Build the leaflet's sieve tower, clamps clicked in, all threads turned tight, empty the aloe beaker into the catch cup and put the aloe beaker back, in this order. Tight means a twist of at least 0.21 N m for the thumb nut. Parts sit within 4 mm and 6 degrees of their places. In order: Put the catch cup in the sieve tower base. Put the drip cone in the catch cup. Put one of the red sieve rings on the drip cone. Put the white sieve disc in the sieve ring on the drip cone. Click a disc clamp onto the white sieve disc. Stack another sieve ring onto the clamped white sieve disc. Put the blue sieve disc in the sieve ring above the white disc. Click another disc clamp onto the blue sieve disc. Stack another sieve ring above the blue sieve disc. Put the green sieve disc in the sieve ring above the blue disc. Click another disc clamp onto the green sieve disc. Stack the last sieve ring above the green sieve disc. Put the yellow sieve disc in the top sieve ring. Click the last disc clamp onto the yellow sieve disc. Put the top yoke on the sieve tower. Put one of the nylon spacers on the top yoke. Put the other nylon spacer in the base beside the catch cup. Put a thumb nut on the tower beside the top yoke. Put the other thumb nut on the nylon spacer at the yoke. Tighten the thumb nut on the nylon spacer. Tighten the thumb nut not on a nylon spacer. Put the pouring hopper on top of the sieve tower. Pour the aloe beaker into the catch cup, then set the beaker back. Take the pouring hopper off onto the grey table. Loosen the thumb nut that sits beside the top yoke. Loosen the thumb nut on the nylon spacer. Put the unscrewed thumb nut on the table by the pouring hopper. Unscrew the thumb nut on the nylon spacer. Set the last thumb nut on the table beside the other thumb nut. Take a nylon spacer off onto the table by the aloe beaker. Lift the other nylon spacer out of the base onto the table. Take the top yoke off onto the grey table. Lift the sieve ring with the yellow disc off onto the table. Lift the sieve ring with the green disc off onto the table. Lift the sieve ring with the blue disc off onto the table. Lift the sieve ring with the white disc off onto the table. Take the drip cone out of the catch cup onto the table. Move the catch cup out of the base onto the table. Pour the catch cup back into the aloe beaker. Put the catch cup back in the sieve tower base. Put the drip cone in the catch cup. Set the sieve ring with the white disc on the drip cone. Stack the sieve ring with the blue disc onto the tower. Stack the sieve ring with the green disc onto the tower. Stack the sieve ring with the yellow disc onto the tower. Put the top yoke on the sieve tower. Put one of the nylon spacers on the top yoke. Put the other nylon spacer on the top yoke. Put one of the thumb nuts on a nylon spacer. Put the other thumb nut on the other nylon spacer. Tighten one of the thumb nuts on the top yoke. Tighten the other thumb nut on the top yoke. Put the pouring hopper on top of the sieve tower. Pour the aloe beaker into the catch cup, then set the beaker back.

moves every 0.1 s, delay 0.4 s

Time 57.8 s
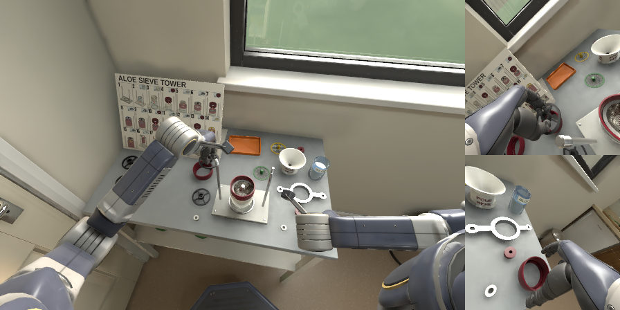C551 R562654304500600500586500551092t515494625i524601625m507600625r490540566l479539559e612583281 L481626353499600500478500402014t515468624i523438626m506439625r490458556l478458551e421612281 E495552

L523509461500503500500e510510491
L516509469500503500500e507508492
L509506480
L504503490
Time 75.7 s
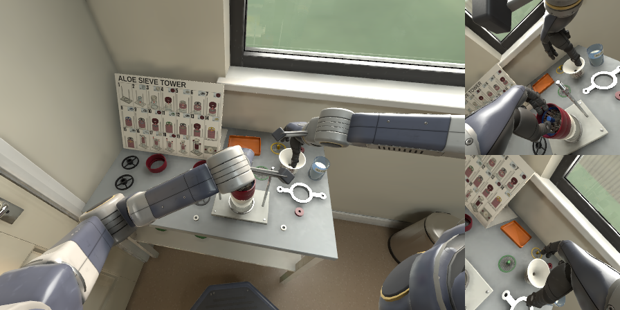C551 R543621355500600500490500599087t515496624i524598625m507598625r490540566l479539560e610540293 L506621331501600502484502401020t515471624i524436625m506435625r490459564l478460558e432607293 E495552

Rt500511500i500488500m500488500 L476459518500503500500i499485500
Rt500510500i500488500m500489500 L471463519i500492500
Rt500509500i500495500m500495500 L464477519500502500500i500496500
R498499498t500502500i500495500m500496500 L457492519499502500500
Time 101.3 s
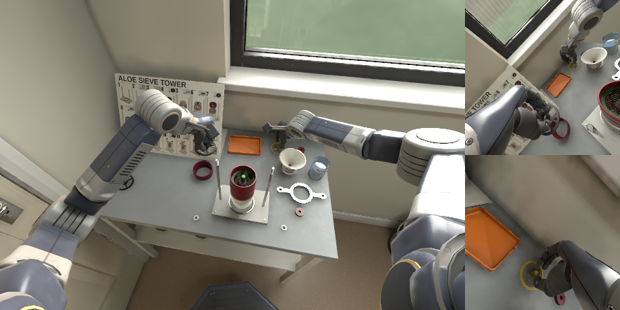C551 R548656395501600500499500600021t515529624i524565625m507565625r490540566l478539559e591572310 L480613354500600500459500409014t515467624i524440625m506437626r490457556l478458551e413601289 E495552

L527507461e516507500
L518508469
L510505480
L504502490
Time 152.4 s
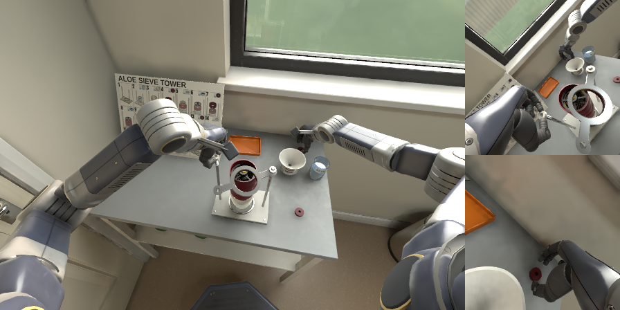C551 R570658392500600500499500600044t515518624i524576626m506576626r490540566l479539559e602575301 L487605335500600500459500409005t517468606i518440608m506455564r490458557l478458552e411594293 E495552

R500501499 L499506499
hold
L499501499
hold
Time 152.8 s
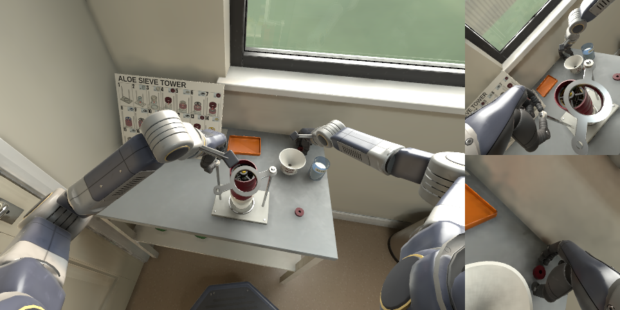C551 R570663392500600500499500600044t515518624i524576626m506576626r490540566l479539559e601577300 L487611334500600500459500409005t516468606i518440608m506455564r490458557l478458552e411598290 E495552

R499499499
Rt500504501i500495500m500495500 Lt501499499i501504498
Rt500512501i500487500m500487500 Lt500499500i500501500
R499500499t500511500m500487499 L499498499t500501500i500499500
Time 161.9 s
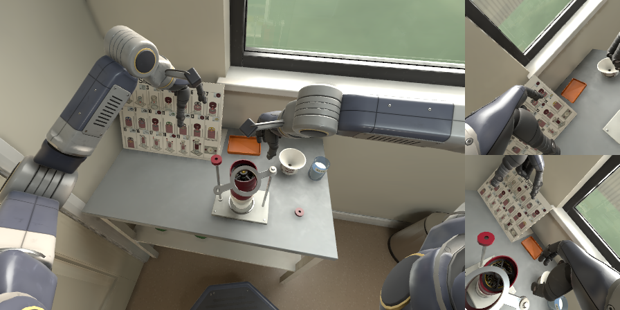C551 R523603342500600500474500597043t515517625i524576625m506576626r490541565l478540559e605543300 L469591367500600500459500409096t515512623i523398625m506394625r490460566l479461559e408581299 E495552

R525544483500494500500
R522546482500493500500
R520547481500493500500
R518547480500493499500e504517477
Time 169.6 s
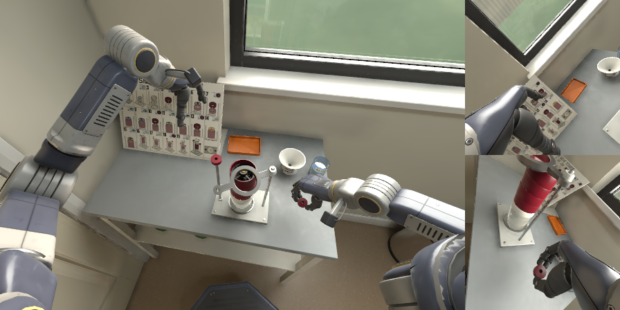C551 R553643323500600500437500578023t516528624i524566625m506566625r490540558l479541552e624570252 L469591367500600500459500409096t515512623i523398625m506394625r490460566l479461559e408581300 E495552

R497487500500497500500r499501499
R497491500500498500500i500497500
R498493500i500498500r499502499
R498494499500499500500
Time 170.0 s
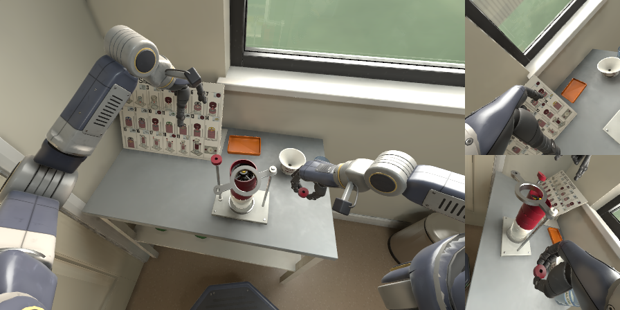C551 R550629324500600500429500570023t516528624i524566625m506566625r490541557l478542551e625555257 L469591367500600500459500409096t515512623i523398625m506394625r490460566l479461559e408581300 E495552

R498494499
R498494499500499500500
R498494499500498500500e500507500
R498495499
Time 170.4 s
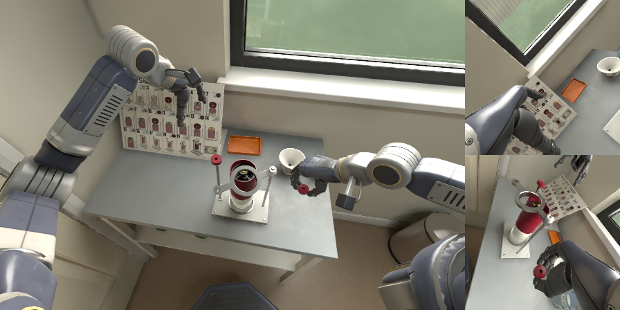C551 R549625324500600500427500568023t515528624i524566625m506566625r490543556l478542551e625552257 L469591367500600500459500409096t515512623i523398625m506394625r490460566l479461559e408581300 E495552

R499495499
R498495499500499500500
R498494499
R498494500500498500500
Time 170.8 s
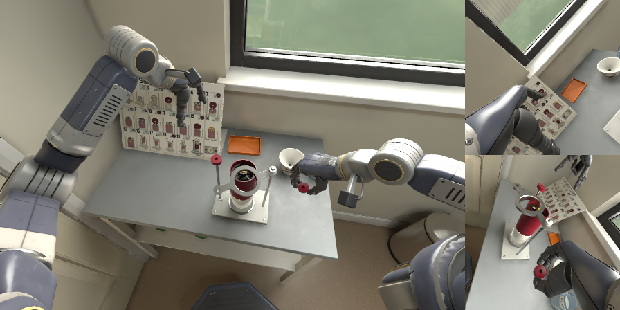C551 R548623324500600500425500566023t515528624i524566625m506566625r489543556l478542551e625552257 L469591367500600500459500409096t515512623i523398625m506394625r490460566l479461559e408581300 E495552

R498493499
R497492499500498500500
R496490499500498500500
R494483500500496500500
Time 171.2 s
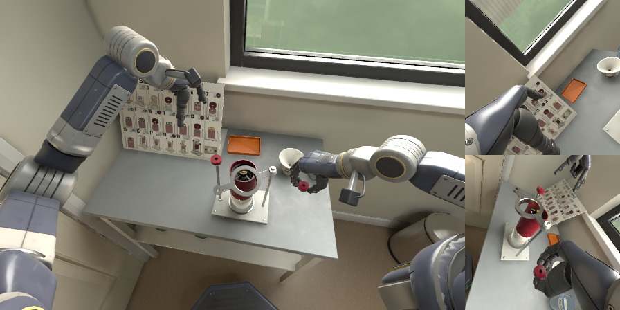C551 R548621324500600500424500565023t515528624i524566625m506566625r489543556l478542551e625553257 L469591367500600500459500409096t515512623i523398625m506394625r490460566l479461559e408581300 E495552

R490475500500494500500
R482467502500491500500e497486518
R474461503500489500500e494482527
R466467505500489500500e491487537
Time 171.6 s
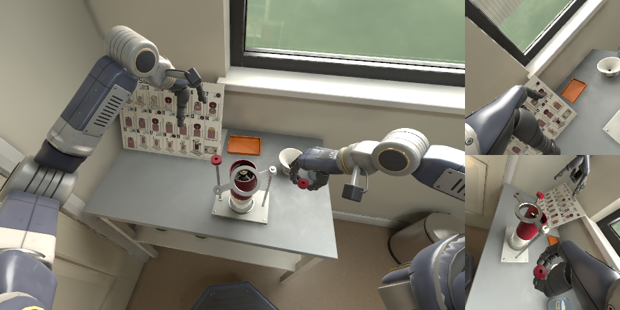C551 R546617324500600500422500563023t515528624i524566625m506566625r489543556l478542551e625551258 L469591367500600500459500409096t515512623i523398625m506394625r490460566l479461559e408581300 E495552

R460479506500489500500t500509498i499496499e486490545
R465491505500492500500e486493539
R475499503500495500500t500510498i499495499m500495499e490499527
R487501501e494501515
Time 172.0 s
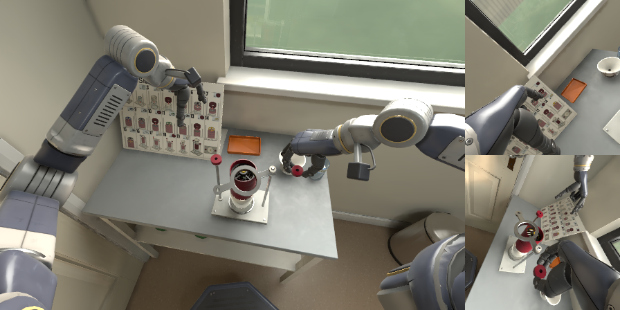C551 R538602326500600500414500551023t515528624i524566625m506566625r489543556l478542551e623545265 L469591367500600500459500409096t515512623i523398625m506394625r490460566l479461559e408581300 E495552

R496500499501499501500t500508498i500496499e497500505
Rt500507498m500496498e500501500
Ri500497499
hold
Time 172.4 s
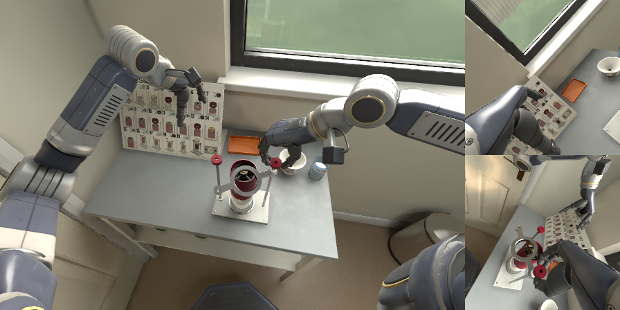C551 R525599327501600499409501542023t515528624i523566625m506566625r489543556l478542551e618542280 L469591367500600500459500409096t515512623i523398625m506394625r490460566l479461559e409581299 E495552

Rm500496499
hold
hold
hold
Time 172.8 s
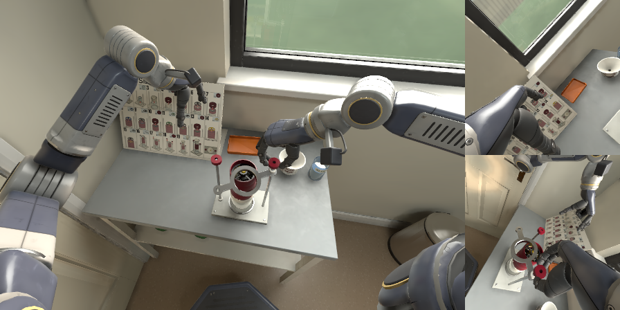C551 R524599328500600500409500541023t515528624i524566625m506566625r489543556l478542551e617543281 L469591367500600500459500409096t515512623i523398625m506394625r490460566l479461559e408581300 E495552

hold
R500500499
hold
hold
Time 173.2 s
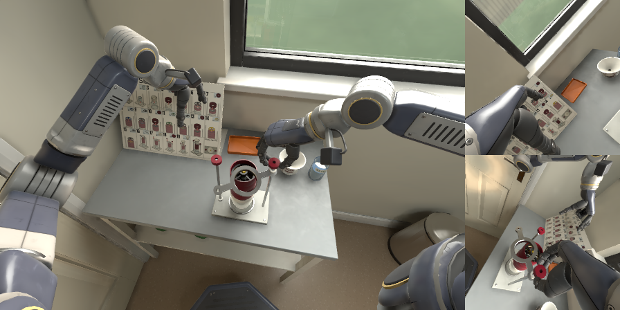C551 R525599328500600500409500541023t515528624i524566625m506566625r489543556l478542551e617543281 L469591367500600500459500409096t515512623i523398625m506394625r490460566l479461559e408581299 E495552

hold
R499500498
hold
R500503498
R501506499
R501508499
R500509499
R500508499
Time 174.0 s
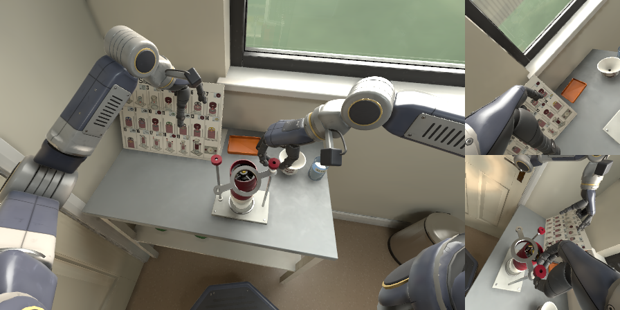C551 R525600328500600500409500541023t515528624i524566625m506566625r489543556l478542551e617543281 L469591367500600500459500409096t515512623i523398625m506394625r490460566l479461559e408581299 E495552

R500505499
R500503499
hold
Rt501508498i499496499m500495498
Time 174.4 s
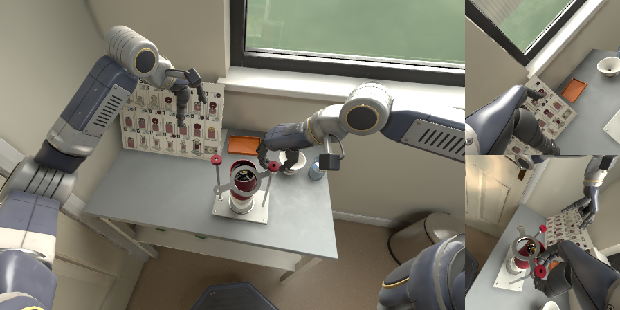C551 R525603327500600500409500541023t515528624i524566625m506566625r489543556l478542551e617545281 L469591367500600500459500409096t515512623i523398625m506394625r490460566l479461559e408581299 E495552

Rt501509498m500494498
Rt501510498i499495499
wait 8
R500499499t501505499i500497499m500497499 L503500494t500487502i501506500m500509500
R499499499t500500499i500499500m500499500 L508502487t500483502i501510500m500512500
R496500499500498500500t500499500i500502500m500502500 L515504475t500485501m500512500
R493501500500495500500t500498500i500503500m500503500 L521506466t500490499i500509499m500512500
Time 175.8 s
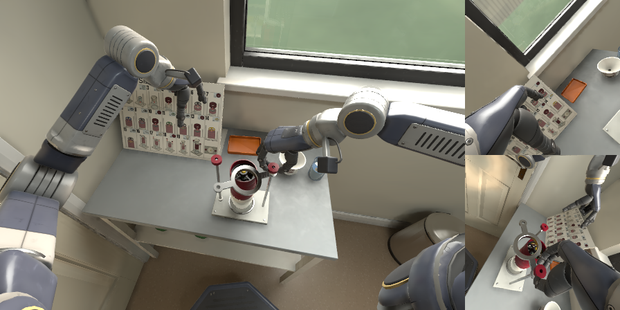C551 R525604328500600500409500541022t515528624i524566625m506566625r489543556l478542551e618546281 L469591367500600500459500409096t515512623i523398625m506394625r490460566l479461559e409581299 E495552

R491502501500494500500t500498500i500505500m500505500 L524508460t500501500i499500500m500501500
R491502502500495500500t500494500i500508500m500508500r500499502l500499501 L524509458t500494500i500505500m500505500r500500499l500500499e504509498
R493501502500497500500t501487499i500516500m500515500r500500504l501497503 L523511460t500497500i500505500m500505500r500500501l500500501
Rt500487499i500513500m500513500r500499504l500499504 L521511465t500497500i500504500m500505500
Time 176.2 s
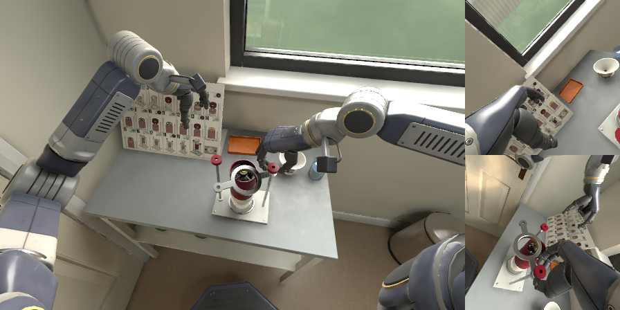C551 R524605328500600500408500540025t515526624i524566625m506566625r489543556l478542551e617546282 L473592362500600500459500409076t515497625i524407626m506405625r490460566l479461559e409583299 E495552

Rt500489499r501497504l500499503 L516509474m500501500r500500501
Rt500496500r501498504l500501504 L510506483t500495500i500502500m500502500r500500499l500500499
Rt500502501r500499504l501499505 L505508491t500499500i500502500r500500499l500501500
Rr500501503 L501512497t500497500l500500499
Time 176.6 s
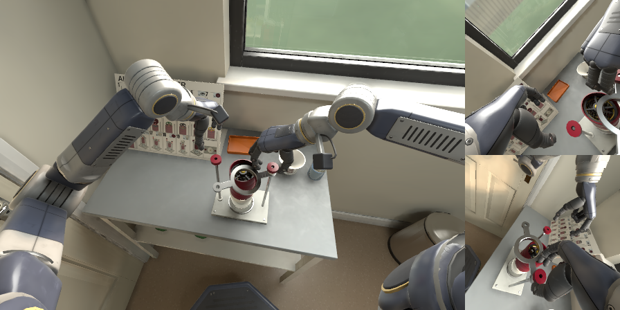C551 R522605329500600500406500533045t515515624i524575625m506575625r490542558l478541552e615548286 L484596345500600501459501409065t515492625i524413625m506412625r490460566l479461559e411588298 E495552

Rr500500502 L499514499t500502500l501500500
Rr500500502 L499512499
L499506498
hold
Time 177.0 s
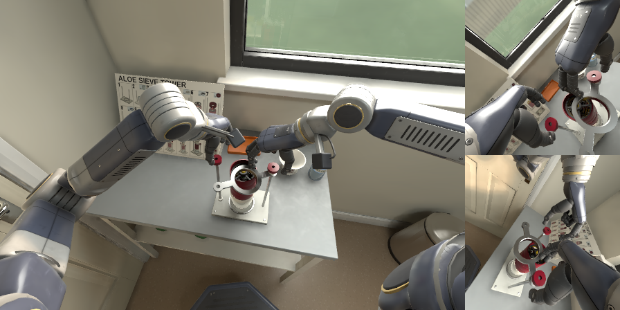C551 R521605329500600500406500533063t515506624i524584625m506584625r490540563l478540557e615548286 L489600337500600500459500409059t515489625i524415625m506415625r490460566l478461559e413591297 E495552

hold
hold
hold
hold
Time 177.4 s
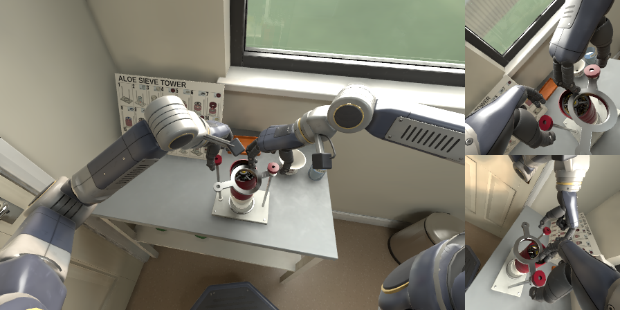C551 R521605329500600500406500533060t515509625i524584625m506584625r490540566l479539559e615548286 L489605337500600500459500409060t515491625i524416626m506416625r490460566l479461559e413594295 E495552

hold
L499500500
L498500500
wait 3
R489500495e494493509 L497500510e497495502
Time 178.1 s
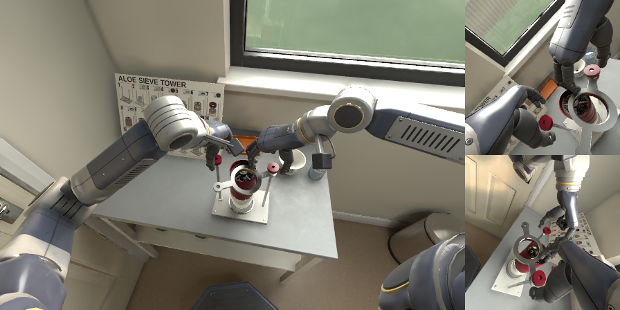C551 R521605329500600500406500533060t515509625i524584625m506584625r490540566l479539559e615548286 L489605337500600500459500409060t515491625i524416626m506416625r490460566l479461559e413594295 E495552

R478500491e488489517 L494500521
R476500495e486492520 L497500522t500499500
R480499503t500504500e487496518 L503499518500500500500t499493500
R489500513t499505500 L513499510t501491500
